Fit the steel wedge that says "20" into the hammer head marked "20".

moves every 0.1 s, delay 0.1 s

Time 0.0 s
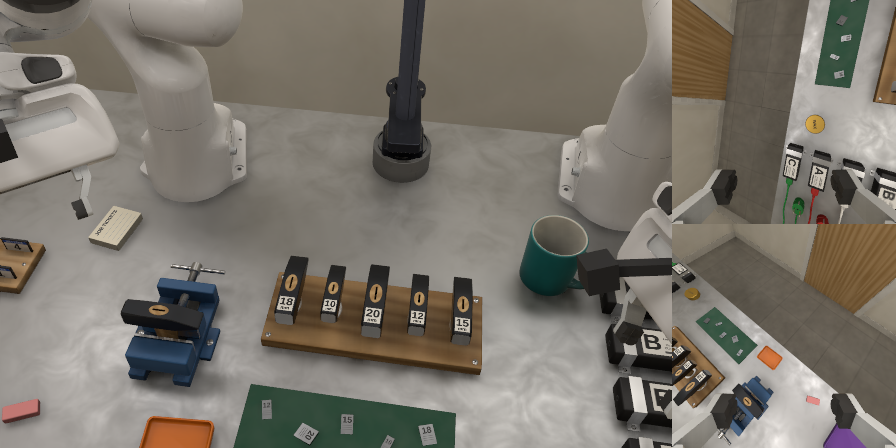C547 R430612351534573441415496447080e452534483 L567625323466589469497532595080e675565413

hold
R502502500500498502500
R505505499499494506500
R510510498497487511500
R514514497496481517500
R518518497496477521500
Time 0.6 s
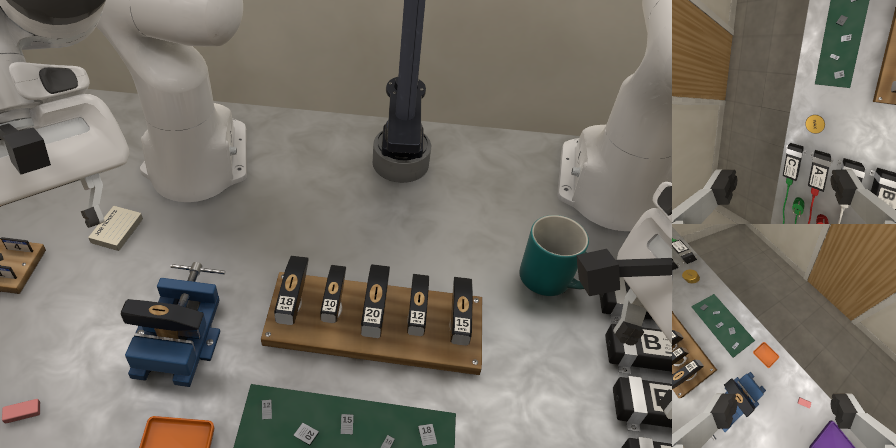C547 R434615351533575443425484436080e451534482 L567625323466589469497532595080e675565413

R520520497496474522500
R521521497497471522500
R521521496497470522497
R521521496497471521500
R521521497498470520491
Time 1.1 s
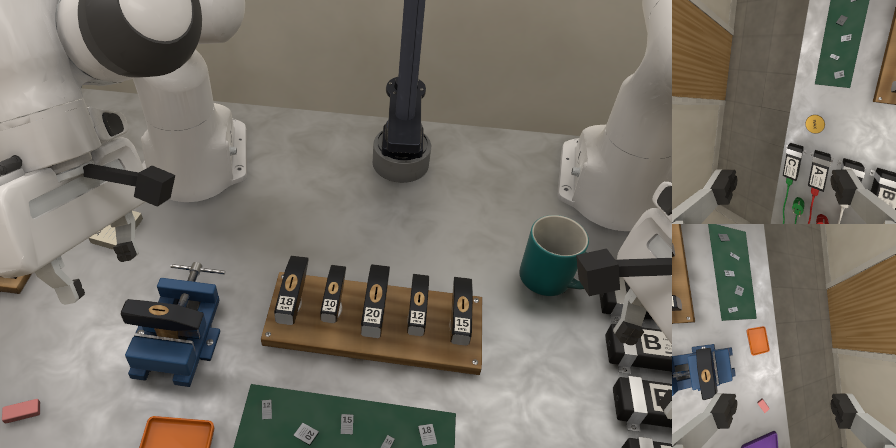C547 R445627349527584453482457412078e448531473 L567625323466589469497532595080e675565413

R521521497498469519500
R521521497498469518494
R521520497499469518500
R521520496500468517494
R521521496500467515500
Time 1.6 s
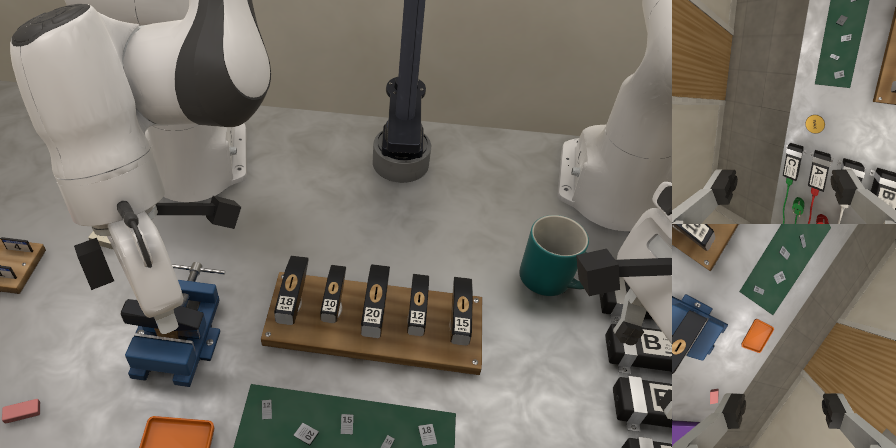C547 R457638347519592465551460424059e446530461 L567625323466589469497532595080e675565413

R520521497500467514494
R521520497501467514500
R521521497501467513494
R521521497502466511500
R521520496503465511494
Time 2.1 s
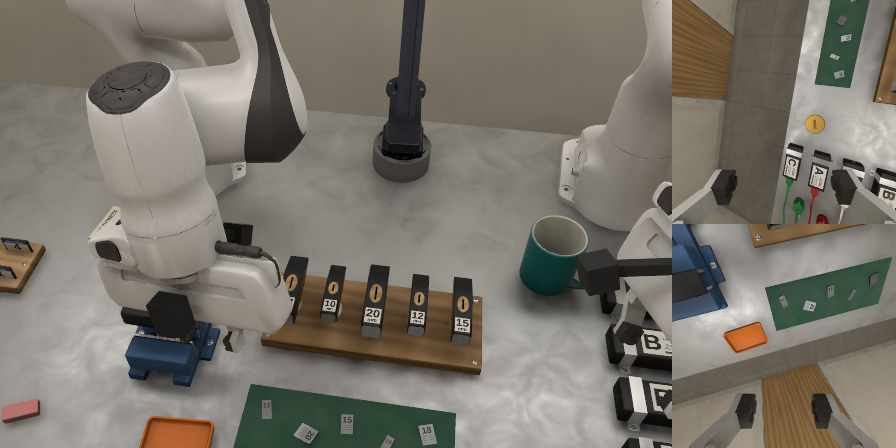C547 R468650345512597477595482474047e444531447 L567625323466589469497532595080e675565413

R521520496503465510500
R521521497503465509500
R521521497504465508500
R521520497505465507500
R521521496505465506500
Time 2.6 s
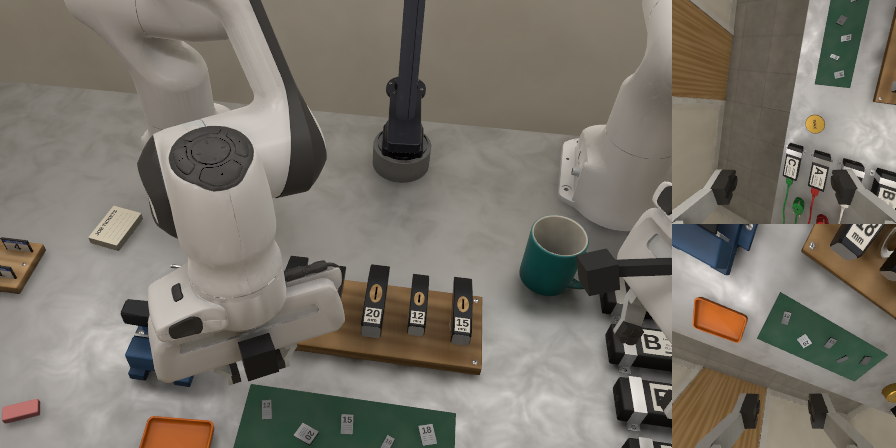C547 R480661343504599491591500541041e441536430 L567625323466589469497532595080e675565413

R520522496505465505500
R517527498505470503500
R513534498504478502500e496523466
R508534499503488501500
R503525500501496500500
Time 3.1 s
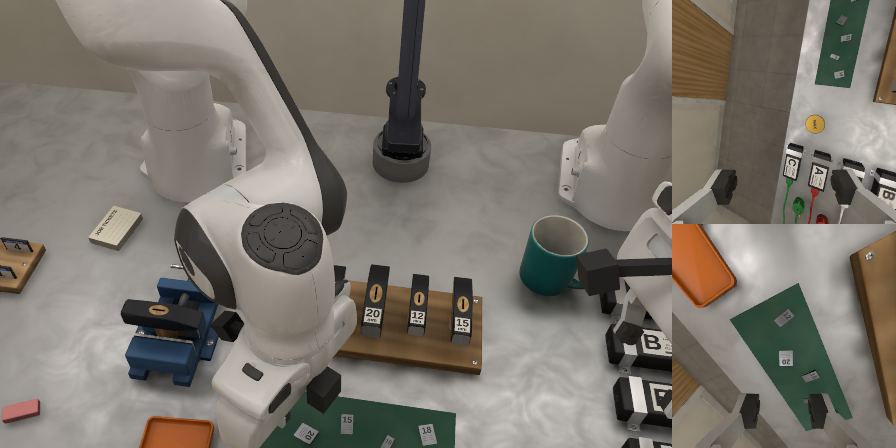C547 R489677342499600501555500583041e440546412 L567625323466589469497532595080e675565413

R501513500
hold
R500500500
hold
R499500500500500500492
R500503500
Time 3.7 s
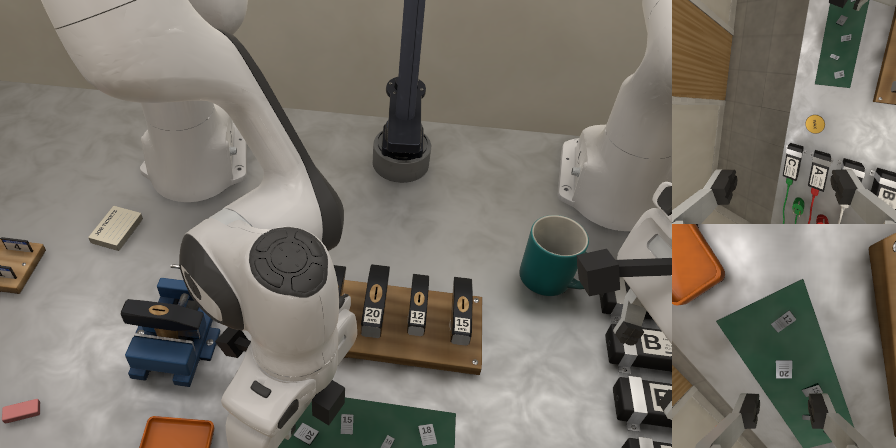C547 R489682342499600501554500584041e440550407 L567625323466589469497532595080e675565413

R500508500
R500515500
R499521500
R499521501
R500516501
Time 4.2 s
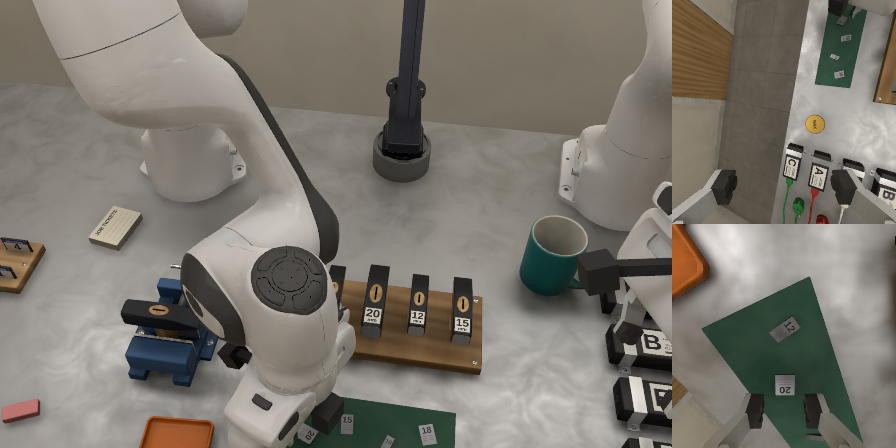C547 R489689342499600501554500584033e441553403 L567625323466589469497532595080e675565413

R500509500
R500506500
R500504500
R500502500
R500501500
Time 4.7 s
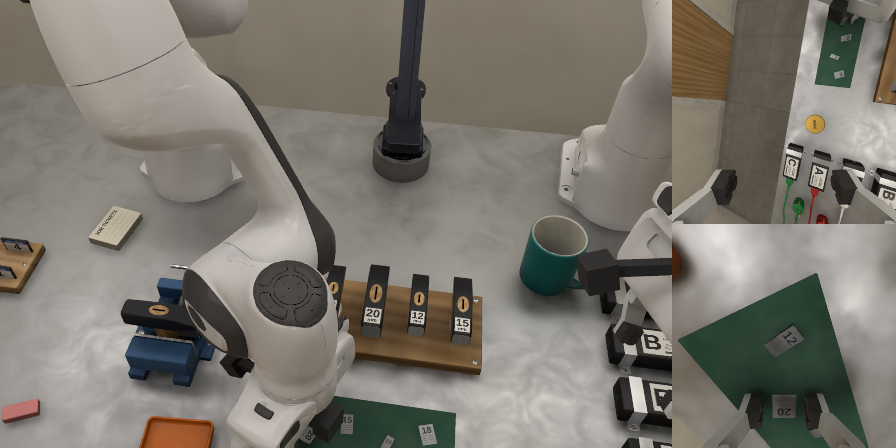C547 R489694342499600501554500584033e442557400 L567625323466589469497532595080e675565413

R500501500
hold
R500502500
R500502500500500500467
hold
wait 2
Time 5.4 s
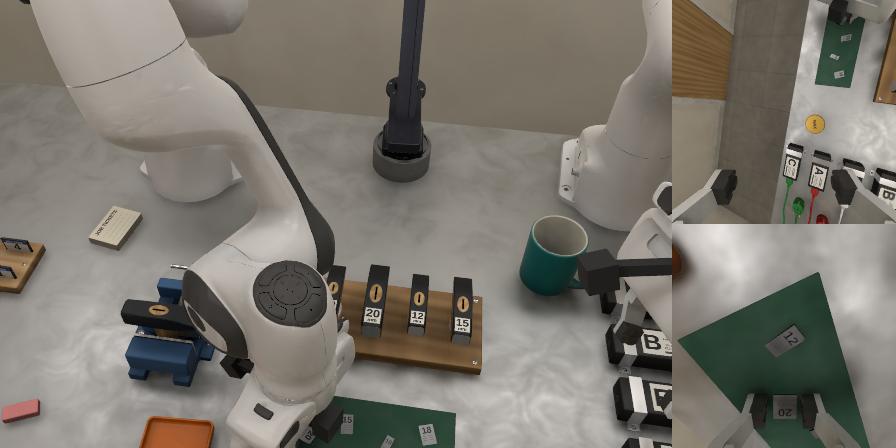C547 R489694342499600501554500584021e442557400 L567625323466589469497532595080e675565413

hold
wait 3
R499496501 L494501505501501500500
R500489501 L487501511503502501500
R501476500500499499500 L477502520505503501500
R502467501500498497500 L469504526507503502493
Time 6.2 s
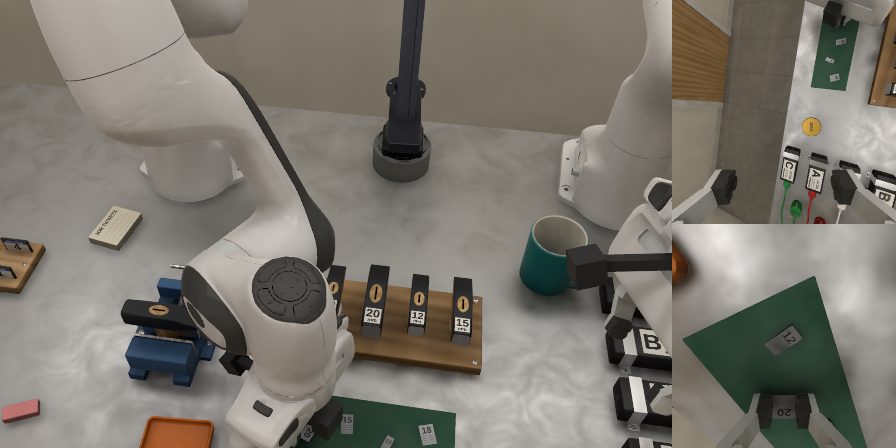C547 R489692342499600501554500584019e441555401 L564625326465589472499530595080e675565412

R505461503499497492500 L463504532508504502500
R509458507498495488500 L462504533508505503484
R512459511497493483500 L461504534508506503500
R515462514496492478500e468487523 L462504533509505503488e487506478
R518468517494491474500e453498513 L461504533509505503500e485507477
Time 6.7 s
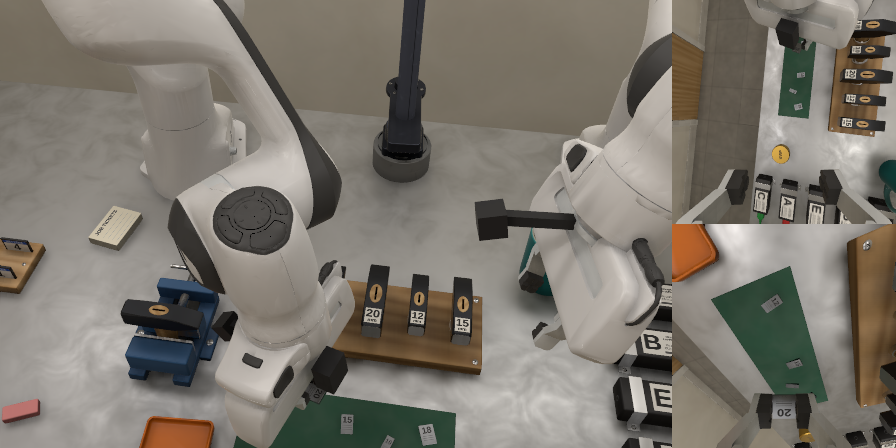C547 R493671345517599498546494589019e434544415 L545628342460591488505516599060e669565403

R522473519491489472500e437514501 L461505532508505503487
R523478520490489470500e426531490 L463508530507505503500
R524480520489490469500e425547485 L466513526506504503500
R522482519489492472500e433556483 L472520518504502502500
R520485517489493475500e446559485 L479524510502501501500
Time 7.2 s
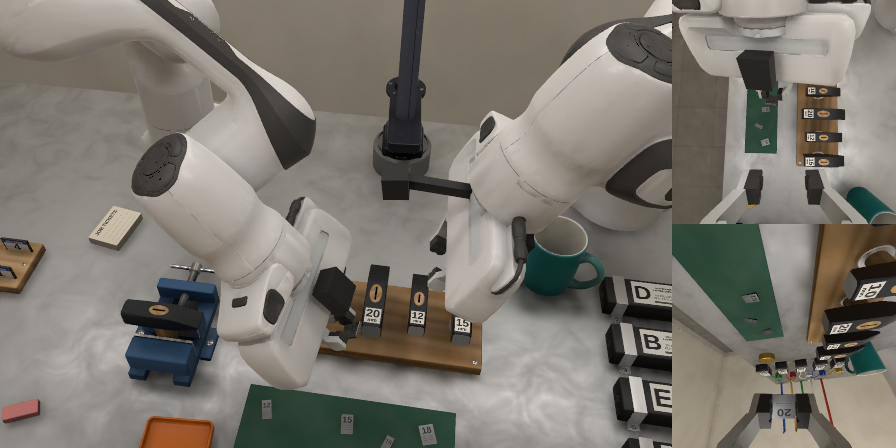C547 R504657356564577491523492597019e402553415 L524632359454589505513502599035e658568391

R515489513491495481500e463550488 L486522504
R509492509495498488500 L491517501
R505496505498499494500 L495510500
R502499502499499497500
hold
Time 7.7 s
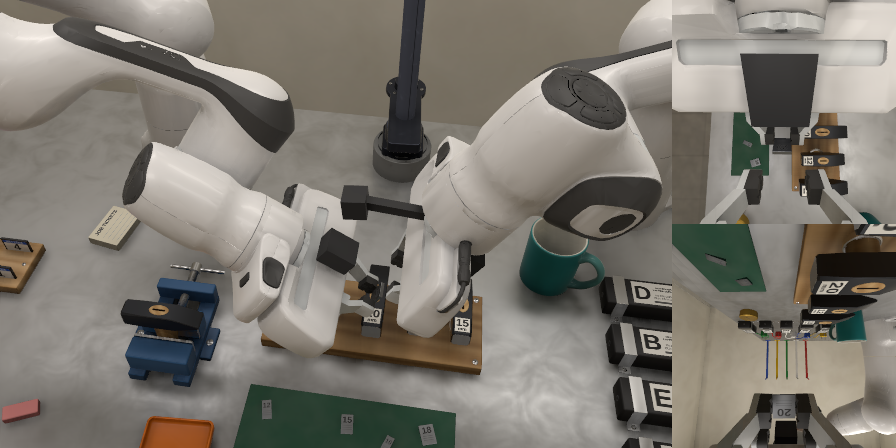C547 R511651362583554487515500599019e385574410 L516642362454588507514500599035e650569384

hold
L498503500500500500497
L496507500
L495510501
L495510501
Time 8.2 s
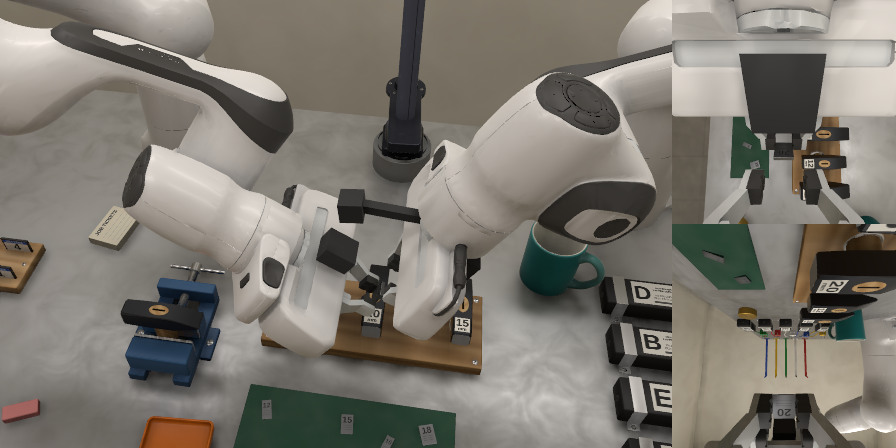C547 R511651363584553488514500599019e384575410 L515644362454588507514500599032e648569383

L495509501
L496508500
L498505500
L499501500
hold
